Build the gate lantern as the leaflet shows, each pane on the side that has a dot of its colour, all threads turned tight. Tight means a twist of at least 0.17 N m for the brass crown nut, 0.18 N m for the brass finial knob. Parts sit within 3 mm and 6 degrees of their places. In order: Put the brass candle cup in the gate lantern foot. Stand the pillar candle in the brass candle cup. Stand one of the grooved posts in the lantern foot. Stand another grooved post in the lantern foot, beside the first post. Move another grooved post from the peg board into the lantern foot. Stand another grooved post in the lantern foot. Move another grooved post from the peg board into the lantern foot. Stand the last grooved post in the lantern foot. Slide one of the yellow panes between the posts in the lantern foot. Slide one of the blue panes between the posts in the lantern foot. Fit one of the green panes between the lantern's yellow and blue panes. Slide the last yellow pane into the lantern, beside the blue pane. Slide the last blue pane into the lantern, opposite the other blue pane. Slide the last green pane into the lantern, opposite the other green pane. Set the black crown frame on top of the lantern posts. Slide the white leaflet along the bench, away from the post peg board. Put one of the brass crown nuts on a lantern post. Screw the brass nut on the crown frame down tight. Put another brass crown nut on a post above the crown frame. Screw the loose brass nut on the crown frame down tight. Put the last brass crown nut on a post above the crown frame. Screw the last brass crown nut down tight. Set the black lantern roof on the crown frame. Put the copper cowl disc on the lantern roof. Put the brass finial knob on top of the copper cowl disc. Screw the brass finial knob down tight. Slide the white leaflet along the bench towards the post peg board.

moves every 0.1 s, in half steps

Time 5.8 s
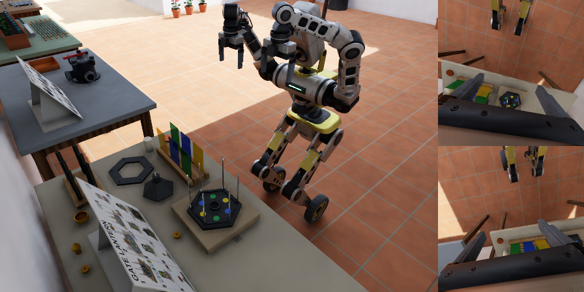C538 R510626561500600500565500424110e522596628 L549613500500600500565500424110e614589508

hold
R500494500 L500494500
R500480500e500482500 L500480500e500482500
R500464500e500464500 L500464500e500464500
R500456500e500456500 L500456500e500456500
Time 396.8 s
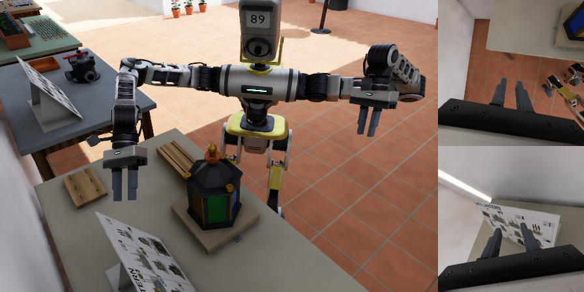C538 R436636371508562422411540523040e421602485 L602623419491592462445527579020e658612472

R459508508458460494500
R465508521462462491500
R467508533463464489500
R472512548463460485500
R478520567460456481500
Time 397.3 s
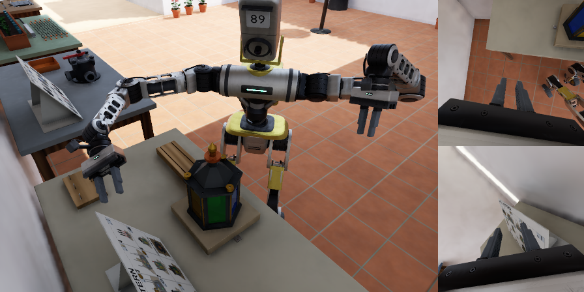C538 R427639378542531415416549476040e412626497 L602623420491592462445527579020e658612472

R483534572462460481500
R491566559471470485500
R497598537484482489500
R503618516493490493500
R503618504498496498500
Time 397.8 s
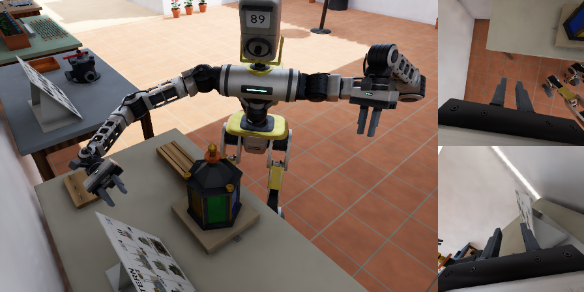C538 R423659391563506423431550447040e413645501 L602623420491592462445527579020e658612472

R504610499
R502592500e524534475
R502572500e520524478
R502548500
R502524500
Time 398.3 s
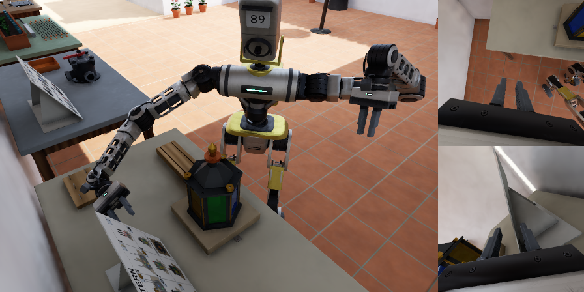C538 R424681391564506423432550447040e419654494 L602623419491592462445527579020e658612472

hold
hold
R510500488500500500496
R520502476
R528502466
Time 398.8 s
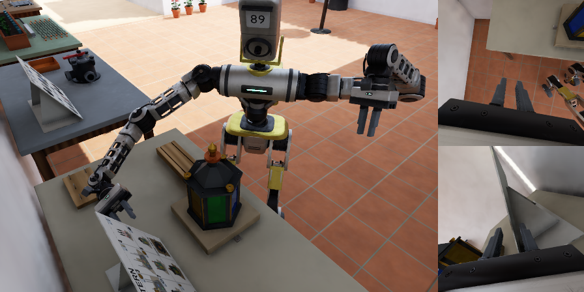C538 R425682390564506423432550447036e420655492 L602623420491592462445527579020e658612472

R528502464
R525502469
R518502478
R510500488
hold
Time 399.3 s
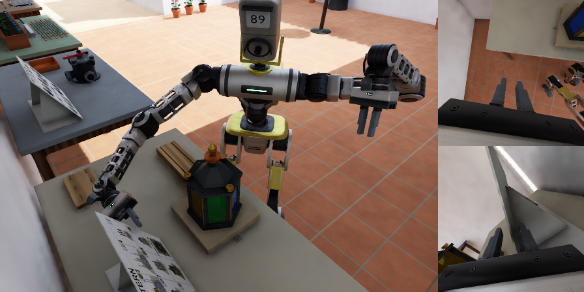C538 R432683382564506423432550447036e424656486 L602623419491592462445527579020e658612472

hold
hold
R500500500500500500464
hold
hold
hold
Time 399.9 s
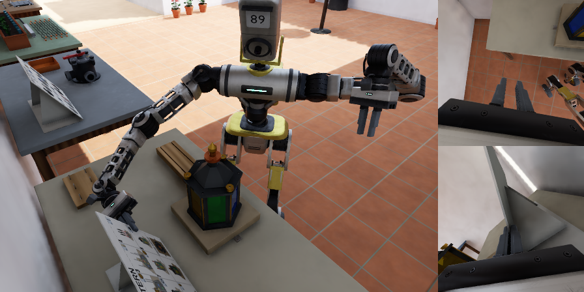C538 R432683382564506423431550447003e424656486 L602623419491592462445527579020e658612472

hold
hold
R488498514
R475498531
R462498548
R458498557
